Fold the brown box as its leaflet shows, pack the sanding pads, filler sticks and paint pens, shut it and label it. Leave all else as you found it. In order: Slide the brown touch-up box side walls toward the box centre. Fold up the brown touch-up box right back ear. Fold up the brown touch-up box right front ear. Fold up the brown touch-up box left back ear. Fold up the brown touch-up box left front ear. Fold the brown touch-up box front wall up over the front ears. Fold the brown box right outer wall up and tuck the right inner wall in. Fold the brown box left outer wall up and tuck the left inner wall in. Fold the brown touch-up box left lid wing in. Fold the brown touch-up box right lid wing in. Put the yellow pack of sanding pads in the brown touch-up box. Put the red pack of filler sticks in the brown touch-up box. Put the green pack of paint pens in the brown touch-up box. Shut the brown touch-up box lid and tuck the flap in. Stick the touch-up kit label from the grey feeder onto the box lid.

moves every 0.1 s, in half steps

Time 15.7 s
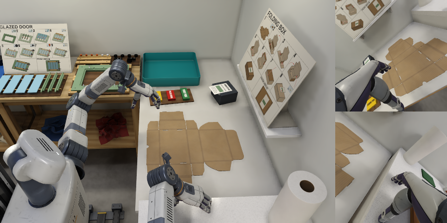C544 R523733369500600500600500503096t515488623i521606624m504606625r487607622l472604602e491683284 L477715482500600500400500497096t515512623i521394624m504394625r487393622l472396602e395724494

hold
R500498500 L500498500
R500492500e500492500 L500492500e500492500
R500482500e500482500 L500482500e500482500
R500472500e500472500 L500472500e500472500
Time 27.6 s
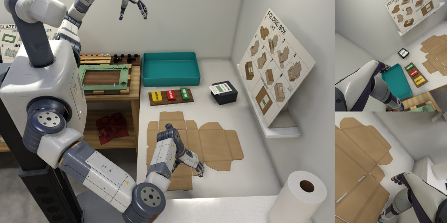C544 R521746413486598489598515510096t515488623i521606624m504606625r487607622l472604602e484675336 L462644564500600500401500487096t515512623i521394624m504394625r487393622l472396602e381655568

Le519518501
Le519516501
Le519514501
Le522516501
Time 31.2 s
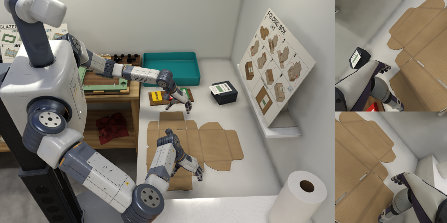C544 R521755413486598489598515510096t515488623i521606624m504606625r487607622l472604602e483680338 L518755517485598509401484504096t515512623i521394624m504394625r487393622l472396602e423704542

R498538499 L498538499
R500524500 L500524500
R500520500 L500518500
R498518499 L500518500
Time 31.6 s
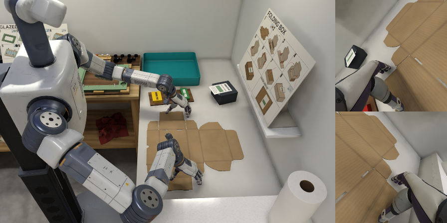C544 R521761413486598489598515510096t515488623i521606624m504606625r487607622l472604602e482683339 L518761517485598509401484504096t515512623i521394624m504394625r487393622l472396602e423705540

R498512499e502498504
R498512499500500503500 L497512500
L500512500
R501510498 Lm500499501
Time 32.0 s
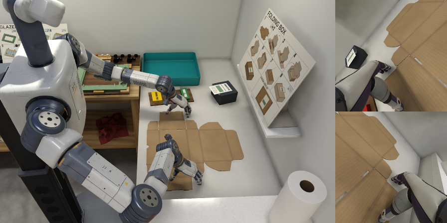C544 R521762413488599490599514511096t515488623i521606624m503606625r487607622l472604602e482682339 L518761517487599510401486504096t515512623i521394624m504394625r487393622l472396602e422706540

R497508500m501500501 L497510498
R487504510 L487504488
R473500520 L474500478m501498501
R459498519m502498501 L461500481
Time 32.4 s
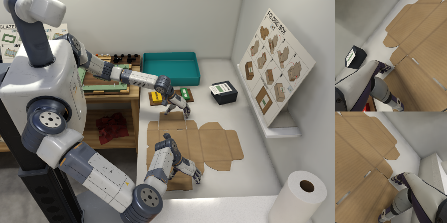C544 R519761415487599490598514510096t515488623i521606624m503608625r487607622l472604602e482683340 L515761514486599510401486504096t515512623i521394624m503391625r487393622l472396602e420706540

R450498510 L452500492m502502501
R447500501m501498501 L447502498
R448502499 L446502500m501504500
R448502499e494506495 L447502501
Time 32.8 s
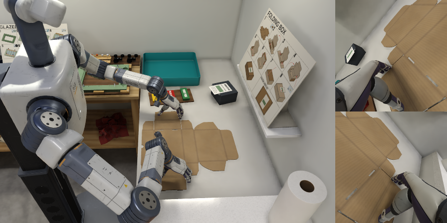C544 R509761416486599490598515510096t515488623i521606624m505607626r487607622l472604602e480685339 L505761513486599509401485504096t515512623i521394624m505392626r487393622l472396602e412705543

R448502499 L447502501m500503500
R447502501m499498500 L449502502
R447502501 L447502501
R442502502 L440502503
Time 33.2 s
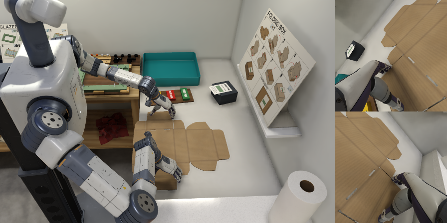C544 R498761417486599490598515510096t515488623i521606624m504606625r487607622l472604602e478687338 L495761514485598509401485504096t515512623i521394624m505394625r487393622l472396602e403703547

R436502505e492516504 L434502506m500501500
R431502509e493518510 L431502509i500501501
R436500510e490518510 L437502508
R459500505i500499500 L459502505
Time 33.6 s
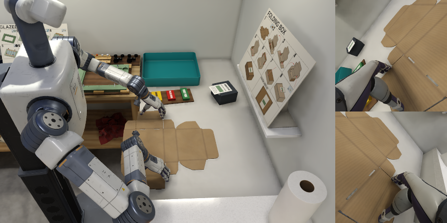C544 R486761418486599490598515510096t515488623i521606624m504606625r487607622l472604602e476691339 L483761515485598509401485504096t515512623i521394624m505394625r487393622l472396602e393697552

Lm499500500
R500502500m500501500
Lm500499500
R502498501 L502498501m500499500
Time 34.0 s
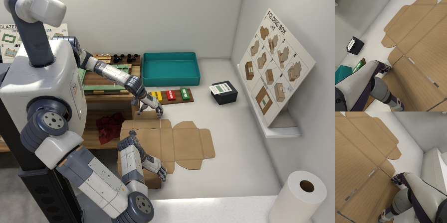C544 R483761418486598490598515510096t515488623i521605624m504605626r487607622l472604602e476692339 L479761515485598509401485504096t515512623i521396625m504395625r487393622l472396602e391695552

R506480502 L506480502
R511462498500496500500 L510464497i501498499m500499500
R510466480502476504500 L495468474494510495500i500498499
R506480462505454506500 L473484445489520492500
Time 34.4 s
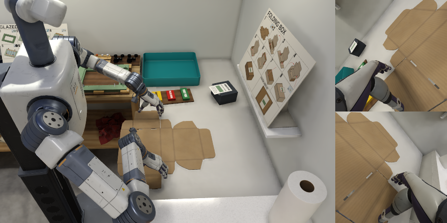C544 R484756417485598489597516517096t515488623i521605624m504606626r487607622l472604602e477688336 L480756513486599508401486506096t515512623i521397625m504394625r487393622l472396602e392694554

R504490454507444508500e489432420 L460494433486524489500
R510492453508440506500e486428425 L459496430487526488500
R518492459508440506500e483430435 L462496434487526488500
R523492462507442508500e483434445 L460496436486524489500
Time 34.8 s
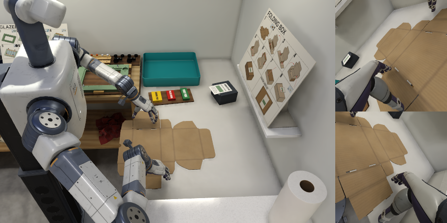C544 R486754408486598488581519556096t515488623i521605624m504606626r487607622l472604602e474674320 L472755499495600501403495525096t515512623i521398625m504393625r487393622l472396602e385691555

R529494464507440508500e493434462 L459496435483524490500
R529496467507440508500e504436478 L460498436486524489500
R536496472507442508500e516438495 L470502436488520489500
R538496479508444506500e527438510 L482508434492512491500
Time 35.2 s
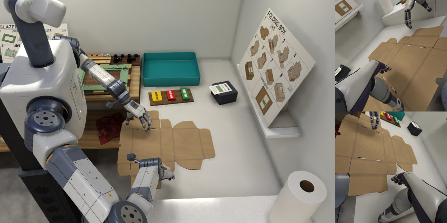C544 R492753400486598486549519585096t515488623i521605624m504606626r487607622l472604602e474660315 L464754485503600491409506541096t515512623i521398625m504393625r487393622l472396602e381691554

R542498484506446505500e535446523 L490514436494506495500
R541498488505450504500e528468523 L497516440495502496500
R530498493504462505500e514498515 L502512454498500496500
R514498498503480502500e504506505 L502506474
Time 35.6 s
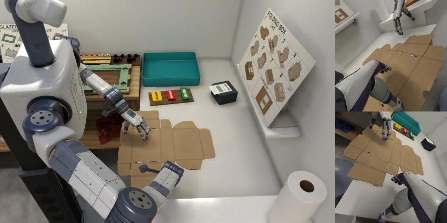C544 R501752398488598486516516597096t515488623i521605624m504606626r487607622l472604602e479653319 L463757473506599487410511543096t515512623i521398625m504393625r487393622l472396602e379700546

R500500500502492501500
hold
R499500502
hold
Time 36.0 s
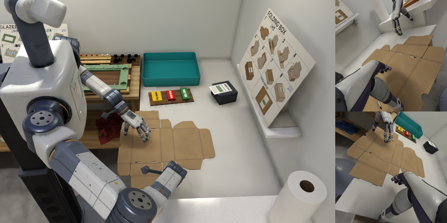C544 R501752398488598486513516598096t515488623i521605624m504606626r487607622l472604602e479654319 L463757472506599488410511543096t515512623i521398625m504393625r487393622l472396602e379701545

Rt504502501
Rt530521502i501511495m500507499r500502499
Rt555551491i503525486m500523494r499512496l498503498
R500500500t554577471i505531479m501537484r497520491l494509493
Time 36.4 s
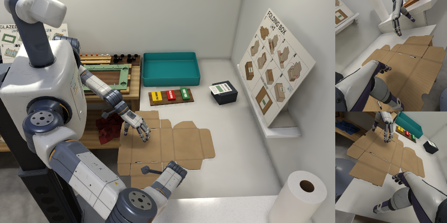C544 R501752398488598486513516598093t548509624i522617619m504616624r487611620l472605602e479654319 L463757472506599487410511543096t515512623i521398625m504393625r487393622l472396602e379701545

Rt519587455i505526479m501532483r496532480l490517485
Rt485568460r496524483l490516485
Ri501506493m500509492r498513488
Rt485514492m500506494r499504495
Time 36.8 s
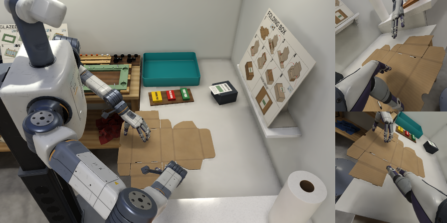C544 R501752398488598486513516598032t562599577i527643598m505649607r483642601l461621588e479654319 L463757472506599487410511543096t515512623i521398625m504393625r487393622l472396602e379701545

Rt493504498m500505495r500503496l499503496
R501504486 L500504500500500497500
R502514460t499501500r500501499 L499514502496500492500
R501524451 L496520502493500485500
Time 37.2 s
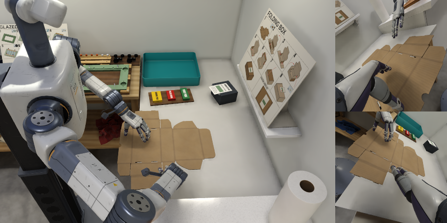C544 R501753394488598486513516598030t555603575i527644597m504654602r483645597l460622587e477655317 L463758472509599486411514543096t515512623i521398625m504393625r487393622l472396602e377701544

R500532470 L493520502490500480500
R499534494 L493516502489500477500
R501536506 L492518504488500476500
R500532513 L494516505490500480500
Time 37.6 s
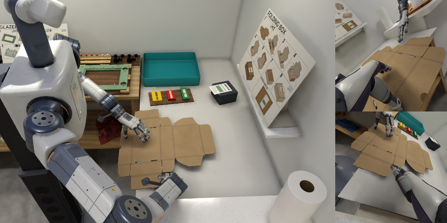C544 R501760391488598486513516598030t556604575i527644597m504654602r483645598l460622587e477659317 L462762472524595479414531541096t515512623i521398625m504393625r487393622l472396602e369700542

R500522527e519508524 L496510502
R498512540e526504532
R500504547e528502536
R499502539 L503504500502500504500
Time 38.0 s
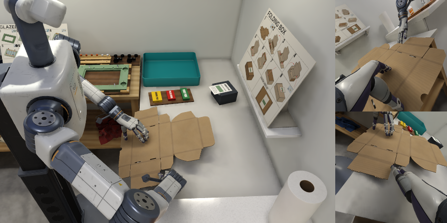C544 R501764398488598486513516598030t556604575i527644597m504654602r483645598l460622587e481660323 L462763472528593477416535541096t515512623i521398625m504393625r487393622l472396602e366699540

R499500522 L507508498508500516500
R498500506 L508510496512500524500
L507506498512500524500
L504506498511500523500
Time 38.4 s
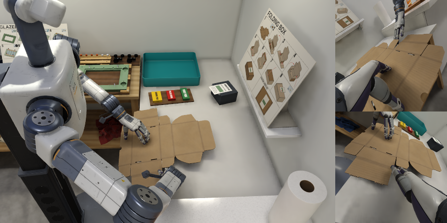C544 R500764401488598486513516598030t556604575i526643597m504654602r483645598l460622587e483660325 L463764472515597483412521542096t516513623i521398625m503394625r487393622l472396602e374701542

L504506498511500523500t499498501
L506504499511500526500
L507502498513500530500
L507500498515502533500
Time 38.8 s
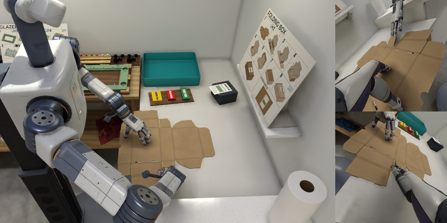C544 R500764401488598486513516598030t556604575i526643597m504653602r483645598l460622587e483660325 L464763472499600491410503543096t515512623i521398625m504394625r487393622l472396602e383704543

L504500498517502537500m501500501
R502496504504500501500 L500504500515500533500
R500490513511500498500 L497510500509500524500t501501500
R496480522514502498500 Lm500500502
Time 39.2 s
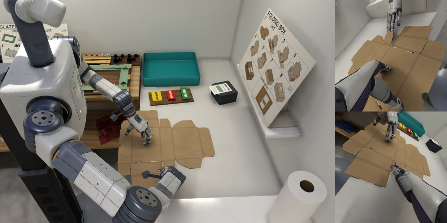C544 R500763402488599489513512598030t556604575i527643597m504653602r483645598l460622587e482661324 L464760471483598500411484542096t515511623i521398625m504394624r487393622l472396602e393708541

R492472531510504497500i501501499 Lt500501500
R491470538504506495500
R492472548496508495500
R490478554492508497500 Lm501500503
